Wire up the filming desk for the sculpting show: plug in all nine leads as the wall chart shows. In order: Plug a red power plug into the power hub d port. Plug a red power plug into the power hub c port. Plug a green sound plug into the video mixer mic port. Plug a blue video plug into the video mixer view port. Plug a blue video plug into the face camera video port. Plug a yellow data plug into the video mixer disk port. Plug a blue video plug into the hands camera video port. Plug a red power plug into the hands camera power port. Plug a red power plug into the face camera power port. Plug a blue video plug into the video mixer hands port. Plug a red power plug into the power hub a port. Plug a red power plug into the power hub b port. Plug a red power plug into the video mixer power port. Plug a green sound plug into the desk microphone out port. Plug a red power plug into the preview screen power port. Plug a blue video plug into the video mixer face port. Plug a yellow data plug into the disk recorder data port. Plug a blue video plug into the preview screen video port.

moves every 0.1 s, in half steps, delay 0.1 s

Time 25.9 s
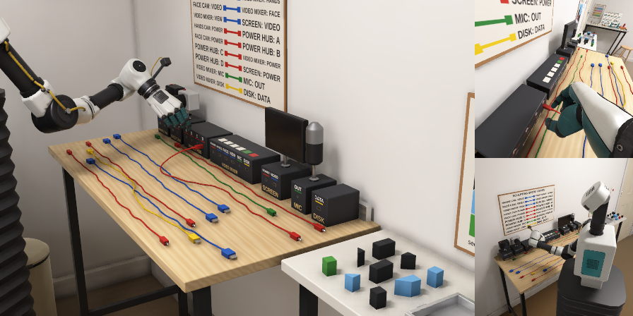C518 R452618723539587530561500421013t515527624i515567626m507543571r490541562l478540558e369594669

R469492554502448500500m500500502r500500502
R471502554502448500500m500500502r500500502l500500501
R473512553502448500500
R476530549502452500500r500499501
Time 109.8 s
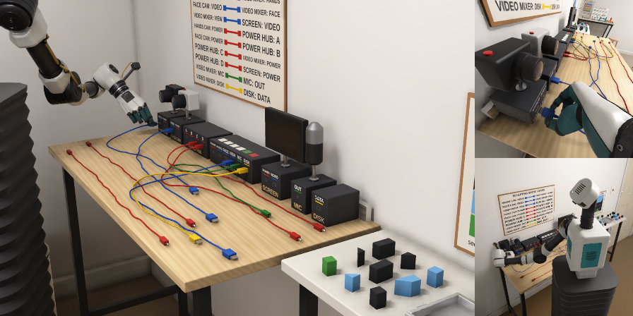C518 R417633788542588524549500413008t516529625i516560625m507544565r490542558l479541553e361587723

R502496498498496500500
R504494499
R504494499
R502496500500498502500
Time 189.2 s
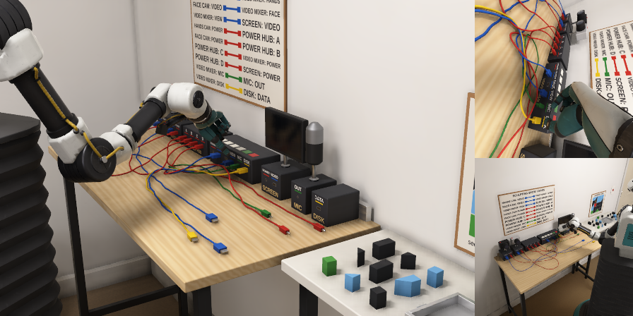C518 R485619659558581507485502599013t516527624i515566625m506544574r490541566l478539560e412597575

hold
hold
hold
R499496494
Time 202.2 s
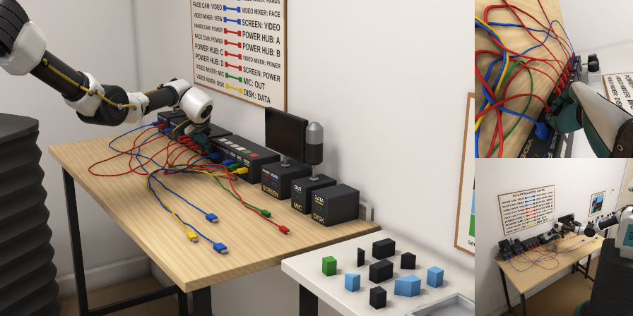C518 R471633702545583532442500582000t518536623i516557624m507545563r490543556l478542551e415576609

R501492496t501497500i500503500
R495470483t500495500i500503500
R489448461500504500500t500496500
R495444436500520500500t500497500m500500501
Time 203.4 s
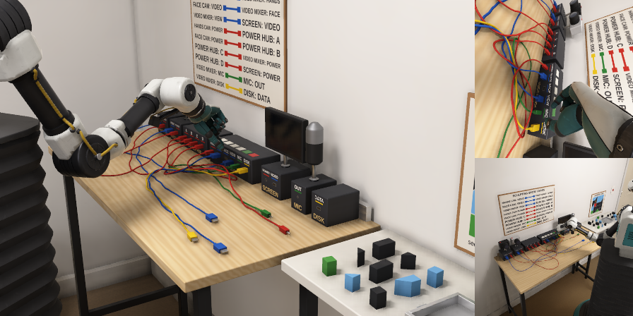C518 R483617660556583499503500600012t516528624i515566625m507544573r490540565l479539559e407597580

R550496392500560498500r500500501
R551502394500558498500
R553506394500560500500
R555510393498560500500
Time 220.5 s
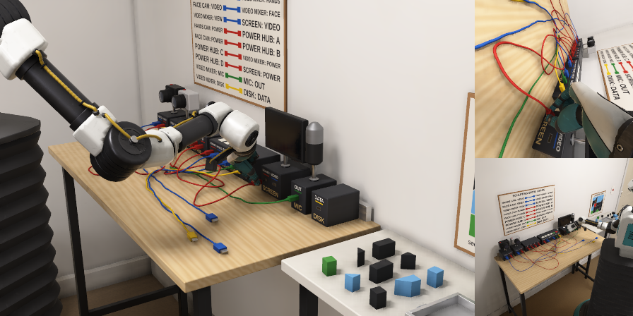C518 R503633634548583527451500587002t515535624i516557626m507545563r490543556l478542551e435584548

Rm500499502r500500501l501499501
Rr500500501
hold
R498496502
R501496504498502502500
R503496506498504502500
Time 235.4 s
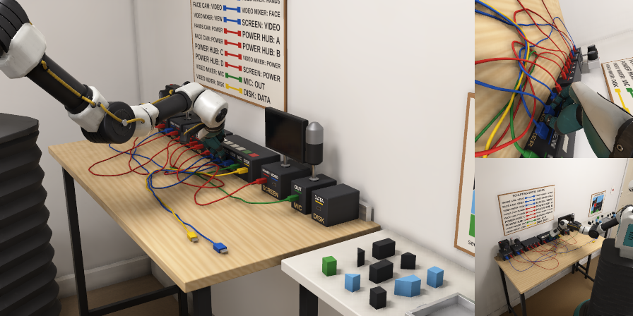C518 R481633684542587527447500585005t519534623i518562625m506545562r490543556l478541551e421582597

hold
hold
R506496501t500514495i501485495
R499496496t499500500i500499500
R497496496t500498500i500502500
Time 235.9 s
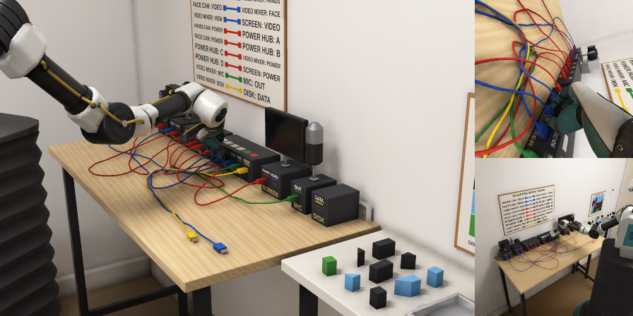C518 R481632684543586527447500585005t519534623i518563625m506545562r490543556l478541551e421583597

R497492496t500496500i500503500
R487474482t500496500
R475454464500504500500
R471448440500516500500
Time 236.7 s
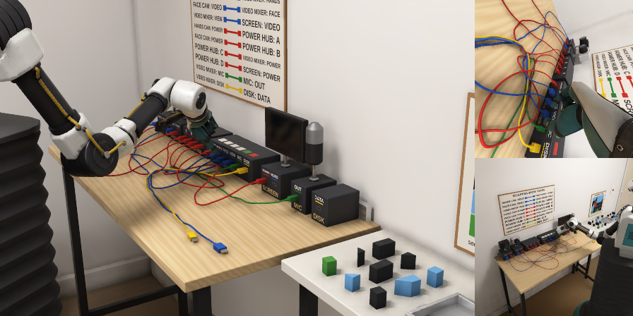C518 R475620661551585513474500597015t516526624i516568626m506544568r490540561l478539555e409598575

R481480392498556498500t499499500i499501500m500500505r500500502l500500502
R485486391498556498500m500499504r500500502
R487490391499558496500m500500502r500499503
R488492395499556496500r500500502l501500502
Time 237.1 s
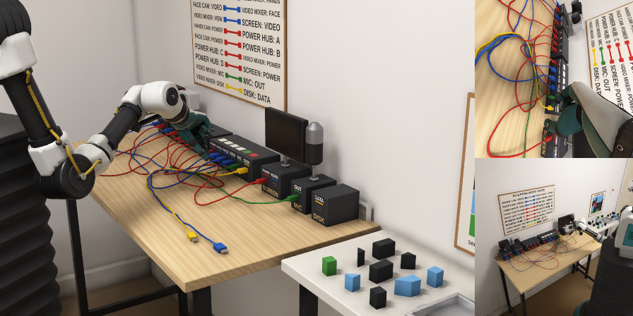C518 R472617637553585492515500599016t515525624i515569626m506543574r490540564l478539557e400603560

R488494395498556498500r500500502
R490498394498558498500
R492502394497558496500l500500501
R494506394497556496500l500500501
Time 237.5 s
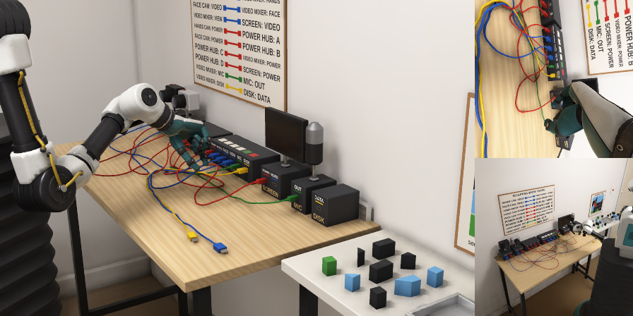C518 R470616617547584474549500587016t515525624i515569626m506544574r490540566l479539558e395604551

R494508395497556496500
R494514395498558498500
R494518395498558498500
R497528401497554496500
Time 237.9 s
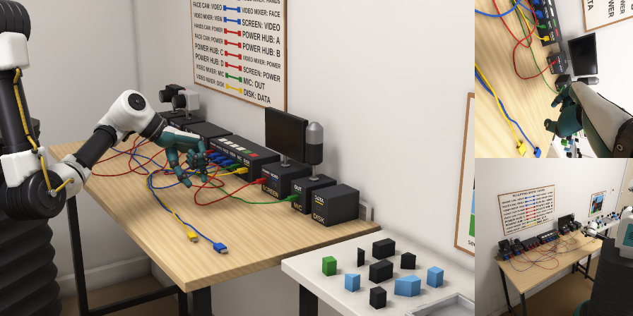C518 R468619591532583455582499557016t515525624i515569626m506544574r490540566l479539559e394602534

R497538413497546496500
R499544435498532498500
R497546460498516500500
R497534482
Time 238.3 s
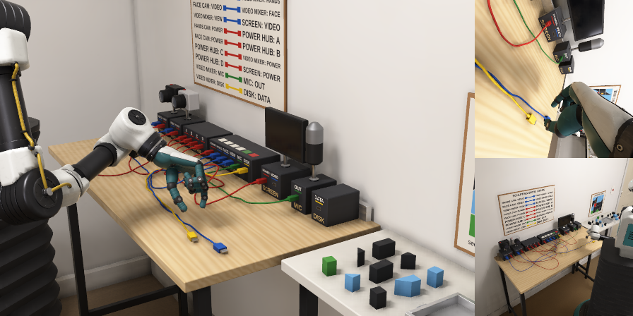C518 R468629576521583448593499536016t515525624i515569626m506544574r490540566l479539559e395598524

hold
R500502502
hold
hold
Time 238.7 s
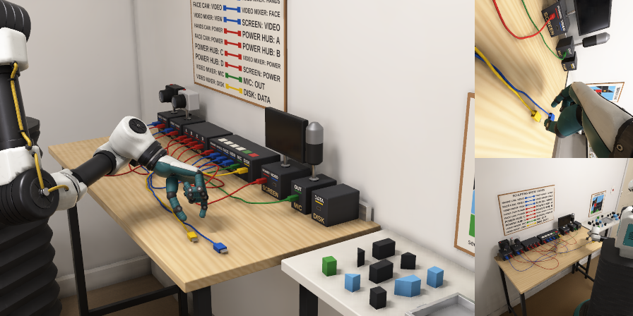C518 R468631575521583448593499536016t515525624i515569626m506544574r490540566l479539559e394598524

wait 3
R499498504
hold
R499498504
hold
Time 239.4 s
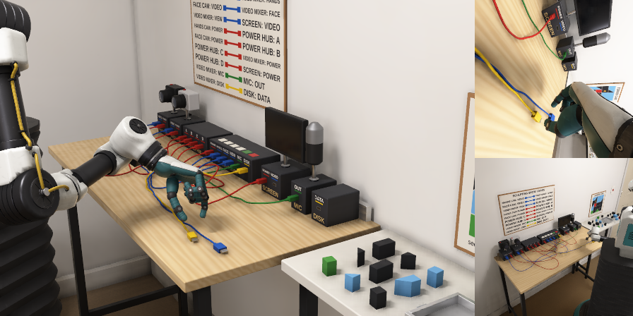C518 R468631576521583448593499536016t515525624i515569626m506544574r490540566l479539559e394598524

hold
R498500500
R493516493
R490534488
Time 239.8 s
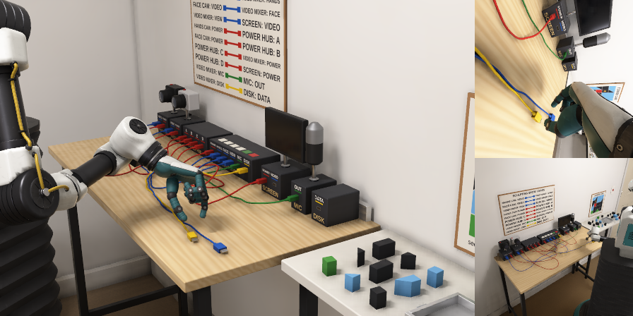C518 R467632575521583448593499536016t515525624i515569626m506544574r490540566l479539559e393598524

R490540490498500502500
R495536493
R498522498
R498512502
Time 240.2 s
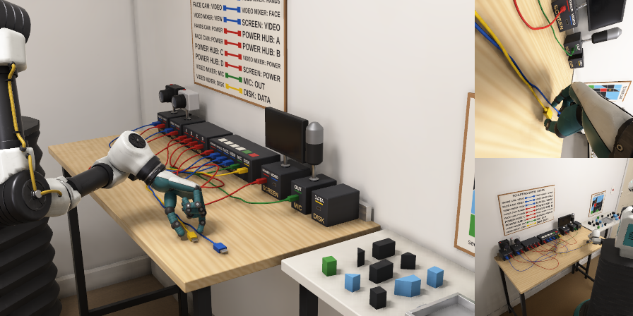C518 R466640573520582447593500536016t515525624i515569626m506544574r490540566l479539559e391598523

R498504502
hold
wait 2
Rt499505500i500495500
hold
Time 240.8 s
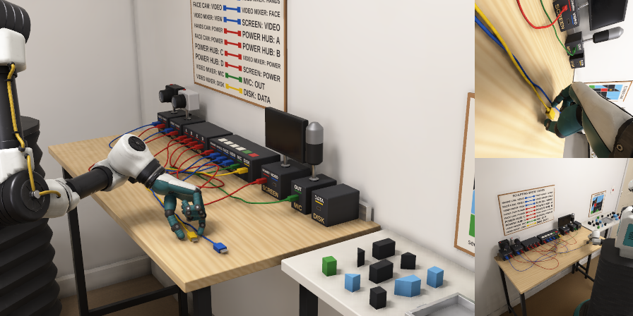C518 R466641573520582447593500536016t515525624i515569626m506544574r490540566l479539559e390598523

Rt500505500i500494500
R500496502t500504500i500494500
Rt500504500
Rt500502499i500496499
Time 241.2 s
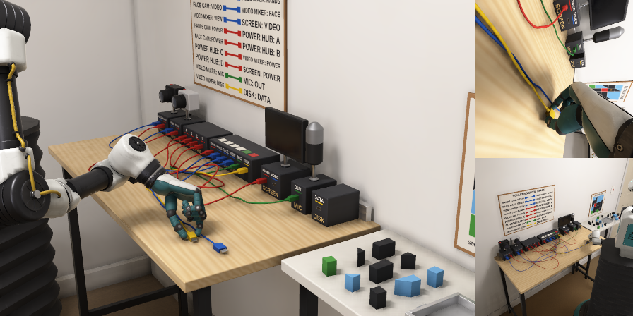C518 R466641573520582447593500536007t515531625i515562626m506544574r490540566l479539559e390598523

Rt501507498i502492497m500500499r500500499l500500499
Rt501513496i502487495m500500497r500500497l501500497
R499484504t501514496i502487496
R501458506i502488496m500500497r500500497l501501497
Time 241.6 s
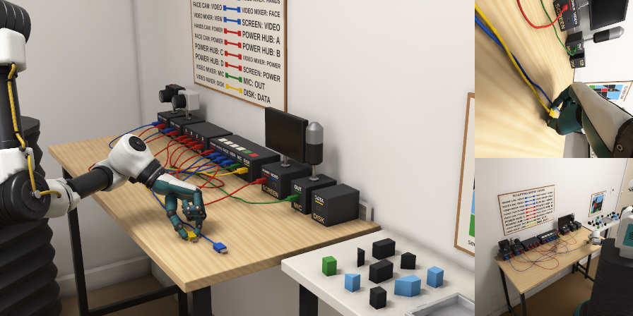C518 R466641573520582447593500536005t515532624i516559625m506544572r490540564l479539557e390598523

R511434514m500500497r500500497
R525418528t502514496m500500497r500500497l500500498
R533422541m500500497r500500497l500500498
R539440548500498500500
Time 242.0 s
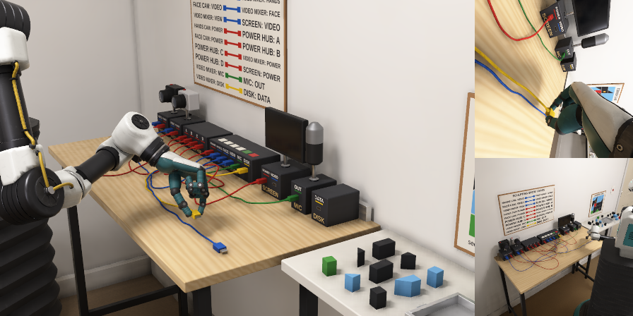C518 R471625578520583447593500536004t515533624i516560625m506544568r490540560l479540554e400598527

R531462539m500500497r500501497l500501498
R516482522
Rm500500497l500501498
Rr499501499
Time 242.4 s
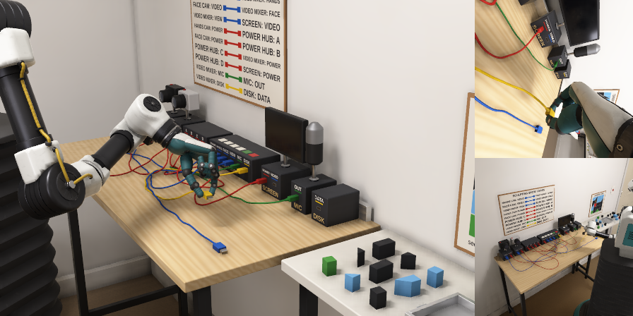C518 R475620583520583447593500537004t515533624i516560625m507544565r490541557l478541552e404599533

hold
Rm500501499r500501499
hold
B500497494
Rr499502499 B501488479
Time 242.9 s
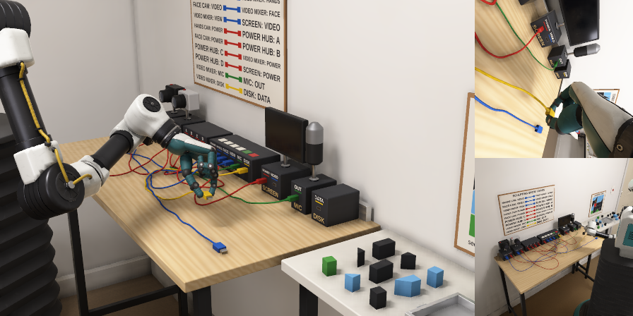C518 R475620583521583448593500537005t515533624i516560625m507545563r490542556l478541551e404599533

B502478462
B503472451
B503471450
B502476459
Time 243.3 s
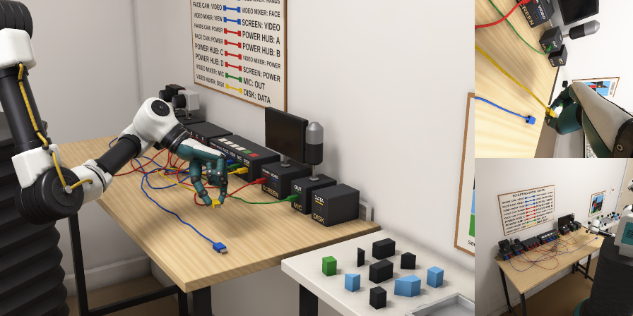C518 R484621562514583445597500525005t515533624i516560625m507545563r489543556l478541551e408599518

B501486476
hold
R489490508
hold
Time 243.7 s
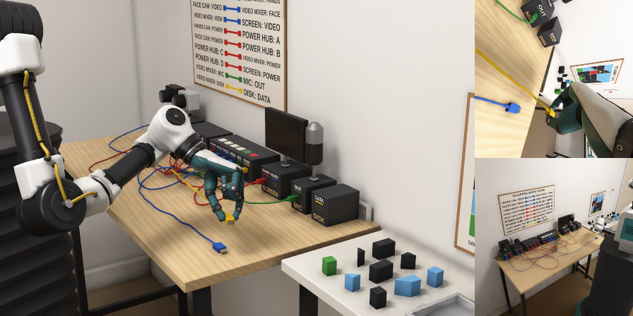C518 R488621550510583445598500519005t515533624i516560625m507545563r489543556l478541551e408599515

hold
hold
hold
hold
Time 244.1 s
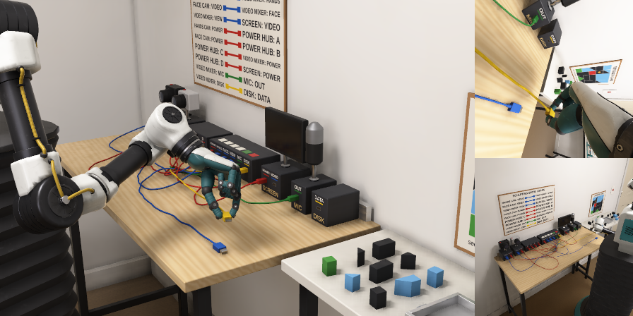C518 R487620551511583445598500519005t515533624i516560625m507545563r489543556l478541551e408599514

hold
hold
hold
R503496504500498500500
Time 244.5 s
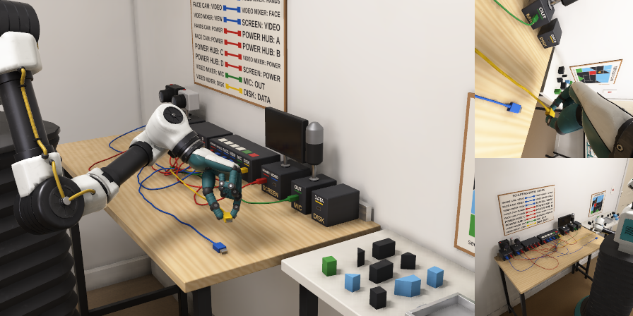C518 R487620551511583445598500519005t515533624i516560625m507545563r489543556l478541551e408599514

R517490515500484500500t503514496
R531484527500470500500
R543484537500456500500
R548486541500446500500
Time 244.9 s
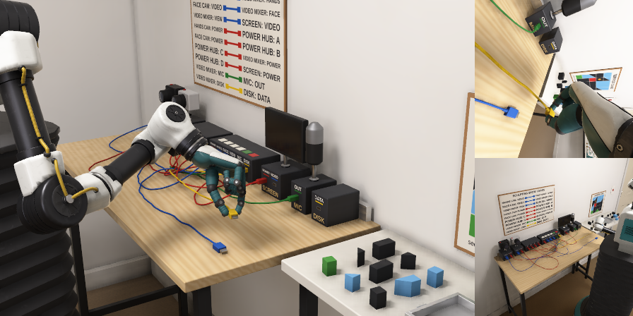C518 R492618555519583447594500533005t517533624i516560625m507545563r489543556l478541551e413597512

R545490539500442500500
R543494535502440500500
R543496535502440500500
R540500534502438502500
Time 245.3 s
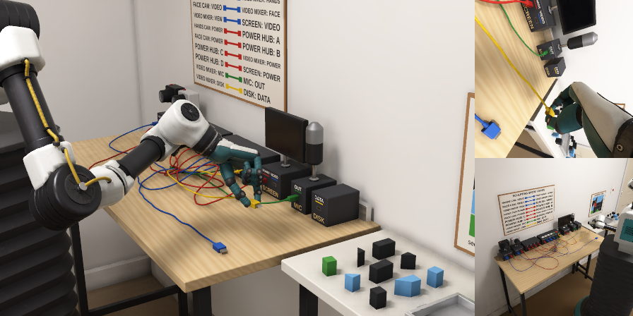C518 R502617562537582457576500565004t517533624i516560625m507545563r489543556l478541551e420590504

R540504532502440502500
R540506530502440500500
R540508530500440500500t500513496
R539510528500440502500
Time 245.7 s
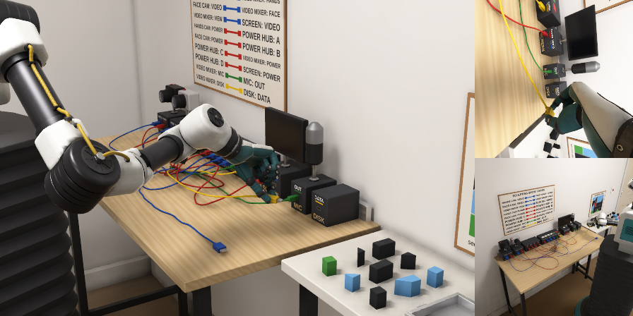C518 R513619570552583479535501594004t517533624i516560625m507545563r489543556l478541551e433574494

R537510526502444502500
R534512522502450502500
R532514521502452500500
R532514521500454500500
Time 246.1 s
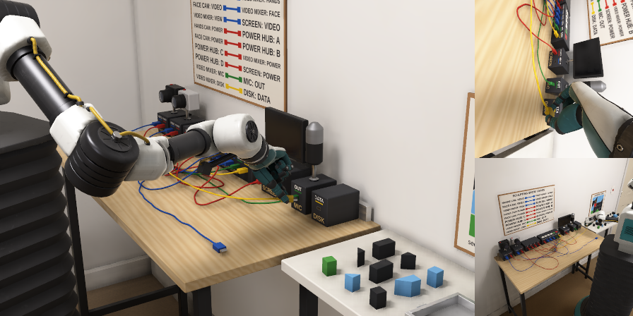C518 R520621575555583499501501600004t516533624i516560625m507545563r489543556l478541551e439571496

R532518521500454500500
R532524521500454502500
R532528521500454502500
R526530520502464500500
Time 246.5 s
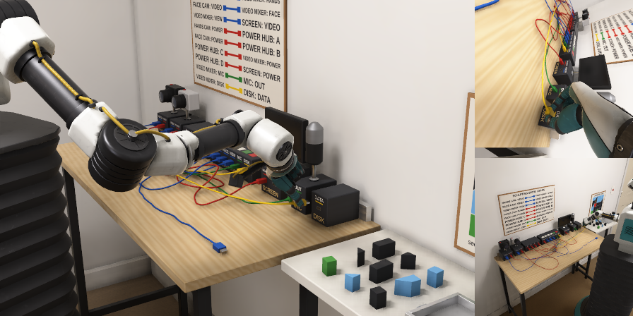C518 R527626580553583517469501595004t516533624i516560625m507545563r489543556l478541551e445573507

R519530517502478500500
R510520510500490500500
hold
hold
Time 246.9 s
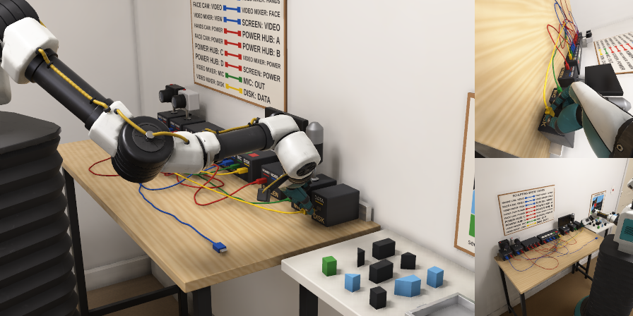C518 R532633584548583527451499587004t516533624i516560625m507545563r489543556l478541551e450576522

hold
hold
hold
hold
hold
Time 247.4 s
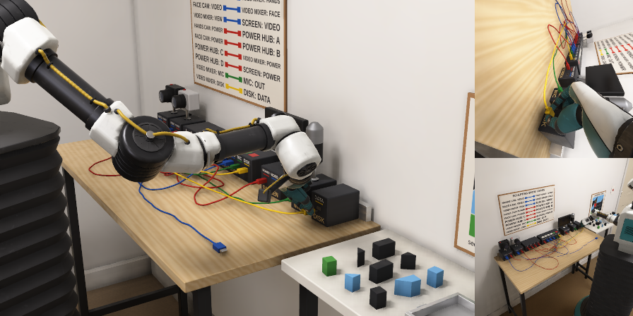C518 R532633584548583527451500587004t516533624i516560625m507545563r489543556l478541551e450576523

R495496497
hold
hold
hold
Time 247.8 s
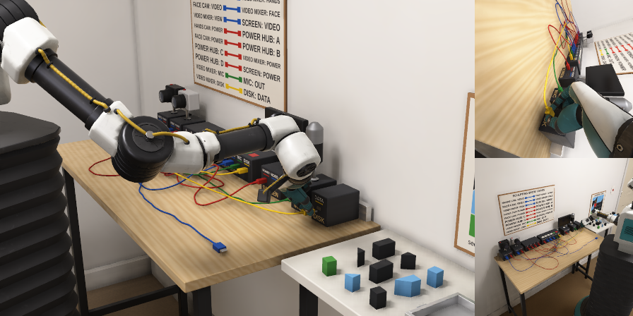C518 R532633583548583527451500587004t516533624i516560625m507545563r489543556l478541551e450576522

R498494500500496498500
R498494500502492498500
R498496500502492498500
R500496502502494498500
R501496504500496498500
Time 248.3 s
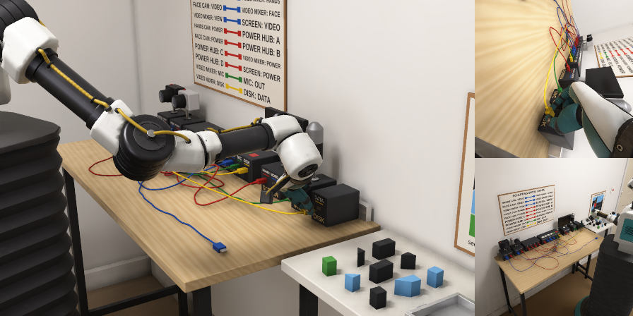C518 R532633584548583530448500585004t516533624i516560625m507545563r489543556l478541551e451575523

R503496504t500513495
R503496504
R505496505
R503496504
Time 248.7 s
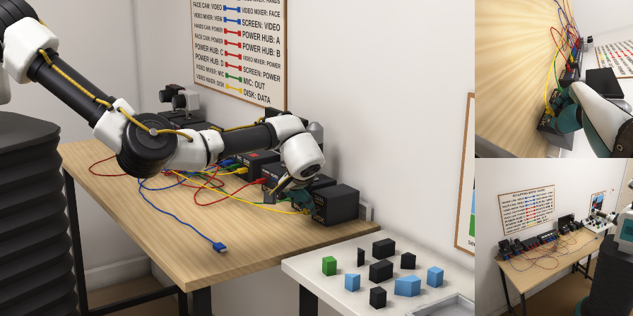C518 R533632584548582530446500584004t516534624i516560625m507545563r489543556l478541551e452575526

R502496502
R502494502
hold
Rt499512496
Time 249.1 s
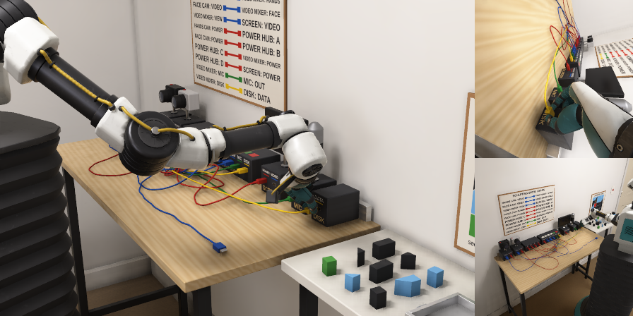C518 R534632585548582530446500584004t517534623i516561625m507545563r489543556l478541551e452574527

hold
hold
R502496500500496500500t500519493i504478491r500500501
R506498501500490500500t501527489i505471487
R509496503500488500500t501527488i503471486
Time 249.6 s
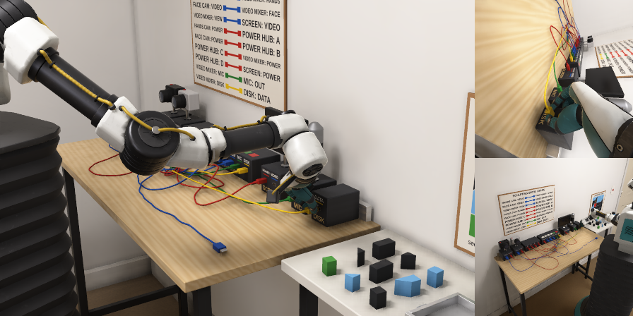C518 R534632585548582531446500584004t517534623i519561626m507545563r490543556l478541551e453574528

R507496507500490498500t501527488i501471485r500500499
R512494508500494498500
R514496508i506471486
R516496509
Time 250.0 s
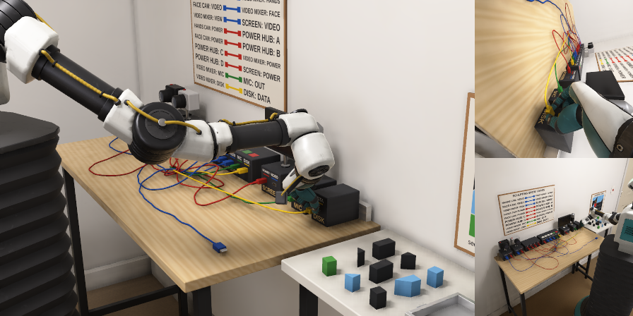C518 R535633585545583534440500580003t517535623i515561625m507545563r490543556l478541551e456571534

R514496510
R512494508
hold
hold
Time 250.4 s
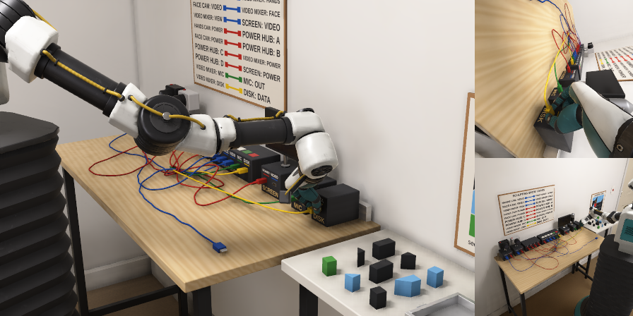C518 R536633586544583534439500579002t519536623i515561625m507545563r490543556l478541551e458569538

R503494504t500520492i505476490
R496494501t500507498i502492498
R494496501502500498500t500499500i500501500
R496492501502502498500t500497500i500503500
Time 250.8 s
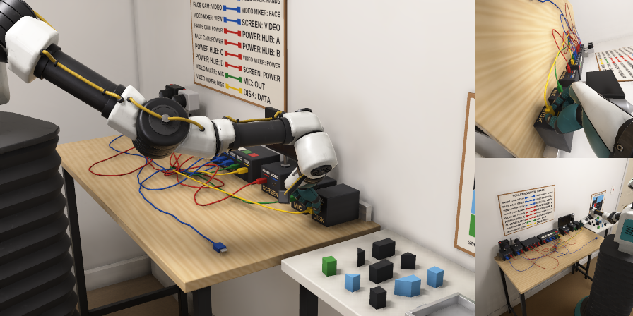C518 R536633586545582534439500579004t519535623i515562626m507545563r490543556l478541551e457571535

R489480496500510498500t500496500i500505500
R478466492500518500500t498490500i500508499m500498503r500498504l500500503
R467460487500526500500t497491501i499506500m500499503r500499504l500499503
R465462488500536500500m500498508r500498506l501498506
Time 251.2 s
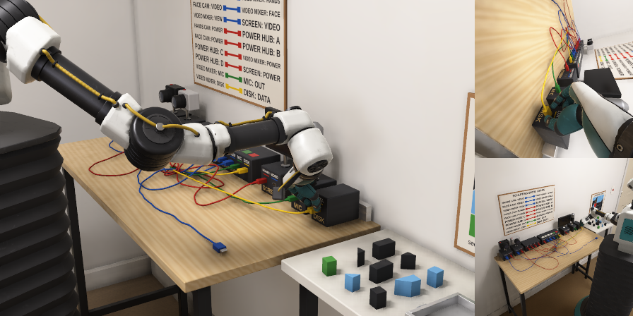C518 R535630585548582531445501583011t518530623i515567625m507544564r490542557l478541552e453573526

R463468488502542500500m500499507r500500504l500499503
R464474492502546500500i500499500m500500503r500501503l500500503
R464478494502546500500t499500500m500500502r500500502l500500502
R466480494502548500500m500500502r500500502
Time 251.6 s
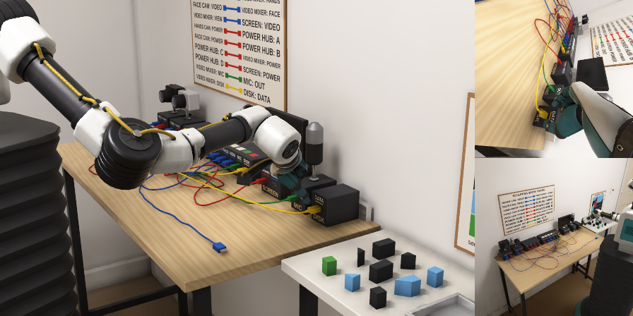C518 R528623581555582516472501596019t516523624i515571626m507543571r490541563l478540557e445573507

R466480492502550500500l501500501
R464482492502552500500r500499501l501500501
R462484490500556500500m499501501r500499501
R463486488500558500500
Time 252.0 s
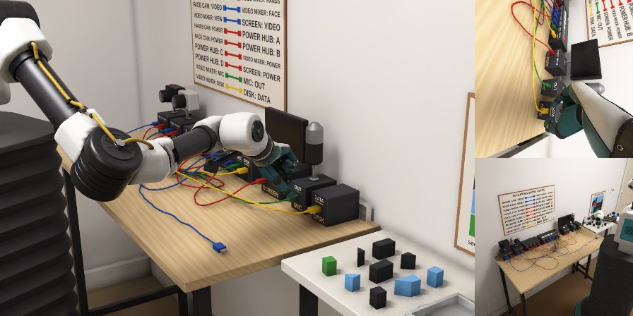C518 R521620579557582496507499600018t515523624i515570626m507542573r490541565l479540559e437576500

R463488488500560498500m500501501r500500501
R461490486500560498500
R459490487500560500500
R457492483500560500500
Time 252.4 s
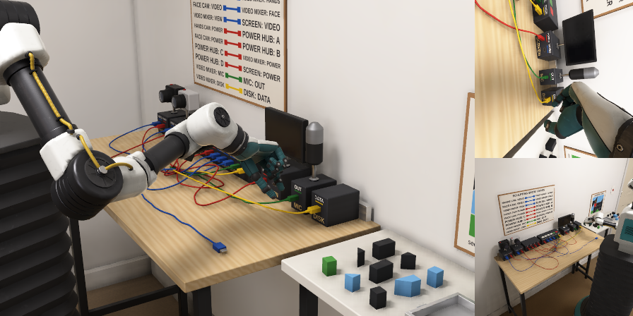C518 R512617574549582471552498585019t515523624i515570626m506543574r490541566l479540559e424590509

R454496482498560500500
R443500477498554500500
R424508469498542502500
R410522461498530502500
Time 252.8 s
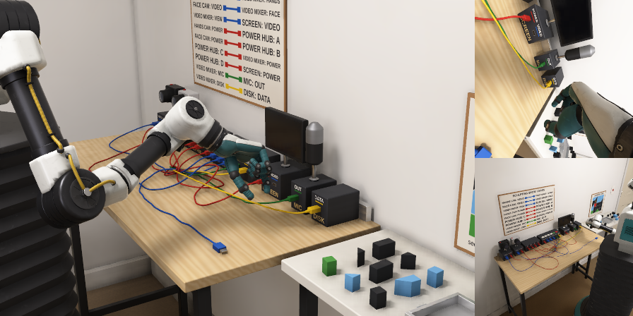C518 R500617569534583455582497558019t515523624i515570626m507543574r490541566l479540559e412599519

R414540460
R429554468
R456558481
R481550493
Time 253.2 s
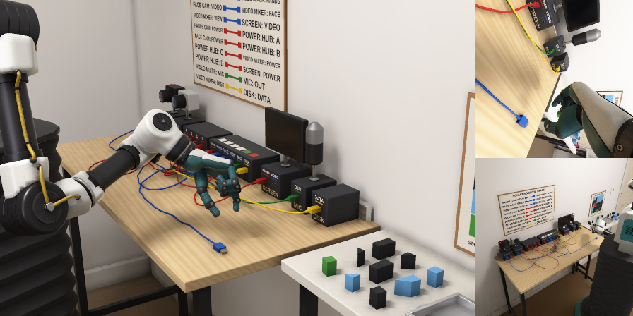C518 R485624562530583452587498550019t515523624i515570626m507543574r490541566l479540559e398601515

R496526501
hold
R498498502
R498498502
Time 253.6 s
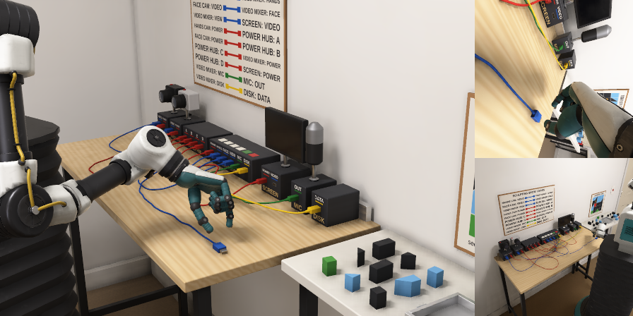C518 R483631561529582452587498550019t515523624i515570626m507543574r490541566l479540559e394601514

hold
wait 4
R501498504
hold
hold
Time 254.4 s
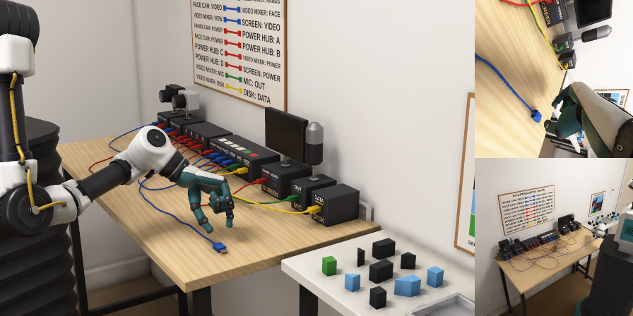C518 R483631561529583452587499550019t515523624i515570626m507543574r490541566l479540559e394601514

R500498502
hold
R498504498
R495522493498502500500
R494538487498502502500
R496540490
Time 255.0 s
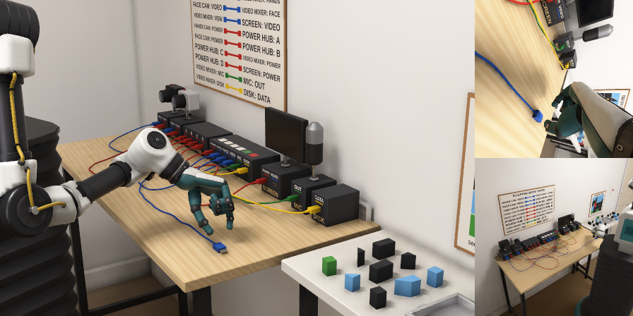C518 R483633560529582451587499550019t515523624i515570626m507543574r490541566l479540559e393601514

R497530496
R498518500
R498510500
hold
